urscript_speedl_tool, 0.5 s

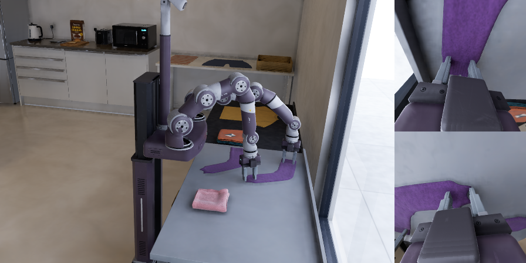R 294 884 1632, 7 100 1, -96 7 -27, 43. L 540 887 1843, -1 100 -1, -95 0 32, 43. Base. Camera 1723, 1 37 93, 100 -4 0

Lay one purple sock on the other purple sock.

speedl(in_tool([0.000, 0.003, 0.010, 0.00, 0.00, 0.00]), a=5) # right
rq_move(139) # right
speedl(in_tool([0.000, 0.000, 0.009, 0.00, 0.00, 0.00]), a=5) # left
rq_move(137) # left
set_base([0.000, 0.000, 0.000])
